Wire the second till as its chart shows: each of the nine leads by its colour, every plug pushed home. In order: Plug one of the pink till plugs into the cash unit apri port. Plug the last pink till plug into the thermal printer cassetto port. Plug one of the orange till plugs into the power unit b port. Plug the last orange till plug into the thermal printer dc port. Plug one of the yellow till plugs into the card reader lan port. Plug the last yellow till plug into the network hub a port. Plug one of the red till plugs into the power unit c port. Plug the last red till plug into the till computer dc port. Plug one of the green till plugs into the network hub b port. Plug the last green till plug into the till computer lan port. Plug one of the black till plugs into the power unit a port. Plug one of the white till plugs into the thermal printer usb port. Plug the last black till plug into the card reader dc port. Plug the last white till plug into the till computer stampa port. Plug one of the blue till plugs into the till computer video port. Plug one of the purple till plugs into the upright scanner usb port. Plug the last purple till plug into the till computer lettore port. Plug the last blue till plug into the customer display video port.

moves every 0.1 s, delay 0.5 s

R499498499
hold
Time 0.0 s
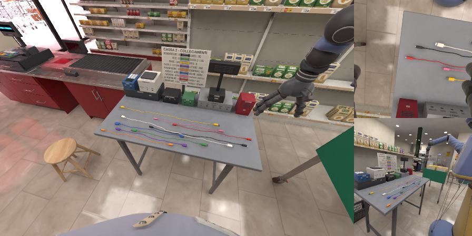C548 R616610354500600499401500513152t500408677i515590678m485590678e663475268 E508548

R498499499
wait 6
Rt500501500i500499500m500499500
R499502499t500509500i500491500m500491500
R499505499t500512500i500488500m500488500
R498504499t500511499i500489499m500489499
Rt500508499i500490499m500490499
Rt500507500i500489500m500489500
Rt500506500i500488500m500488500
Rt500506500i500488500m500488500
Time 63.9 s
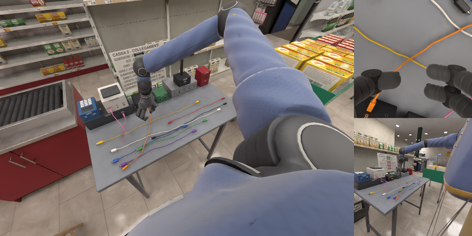C550 R446671387491600502455497411032t500472659i515527660m485527660e549536401 E464550

R480501438500470500500e454503495
R480502437500470500500e451503493
R481502438500471500500e449503490
R483503443500474500500e452504489
R485504449500476500500e456506488
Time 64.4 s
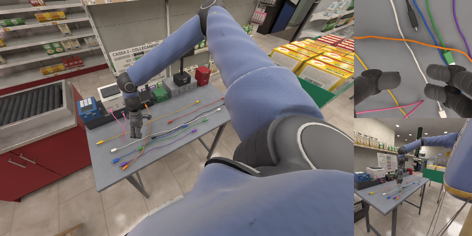C550 R436673354492600497510498401032t500472659i515527660m485527660e527534400 E464550

R487507458500479500500e464508490
R489511467499483501500e471512490
R493514479499489501500e484515495
R497515488500494500500e491515498
R499509495500498500500e499509501
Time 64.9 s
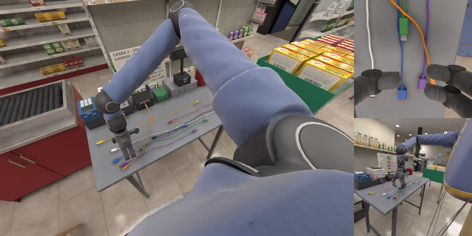C550 R428675323494600495558499419032t500472659i515527660m485527660e499536394 E464550

hold
hold
hold
hold
hold
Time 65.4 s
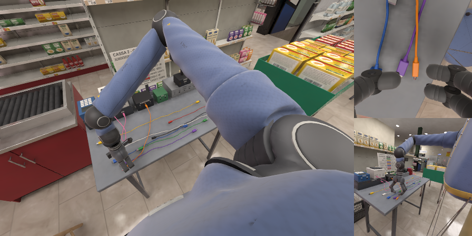C550 R424682313495600493573499431032t500472659i515527660m485527660e488542391 E464550

R500501498
hold
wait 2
R496504491502496502500t500504500i500495500m500495500
R492509483504492505500
R491515480506490506500t500504500i500495500m500495500
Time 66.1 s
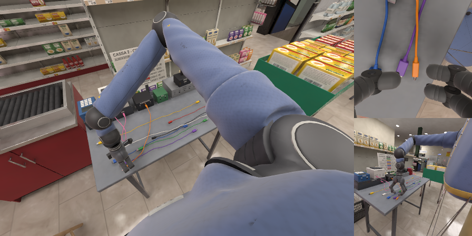C550 R424682313495600493572499431032t500472659i515527660m485527660e488542391 E464550

R492517483505491506500t500500499i500499499m500499499
R495516488503495504500t500503498i500497499m500497499
R498513495t500499500i500499500m500499500
R500507498t500503499i500496499m500496499
R501502498500499500500t500501501i500500501m500500501
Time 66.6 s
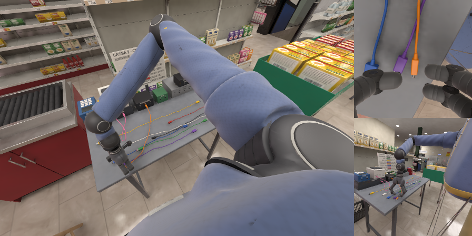C550 R422685309491599496577505437025t500475659i515523660m485523660e482546388 E464550

R503499496500497500500e501497501
R505499494500495500500i500502501m500502501
R505499493500493500500
R506499494500493500500
R506499494500493500500
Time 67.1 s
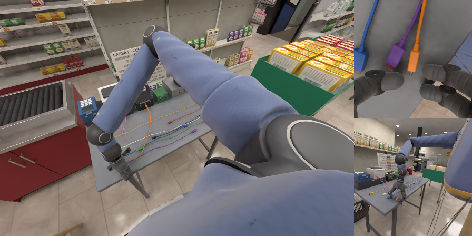C550 R421692305486599499581511442020t500477658i515519659m485519659e479551387 E464550

R506499494500493500500
R504499496
hold
hold
hold
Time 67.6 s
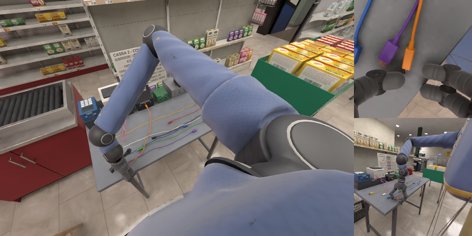C550 R423693303486599497587511451021t500478659i515521660m485521660e479551387 E464550

R496498503500506500500
R494498507500511500500
R497498509500511500500
R501499509501508500500
R505499508501504500500
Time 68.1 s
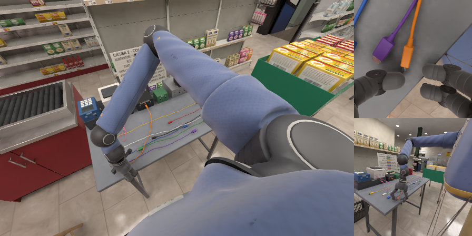C550 R425693302486599497589511456021t500478659i515521660m485521660e479551387 E464550

R507499506
R508499503500498500500
R509499500500496500500
R510500500500496500500
R509501501500496500500e509498505
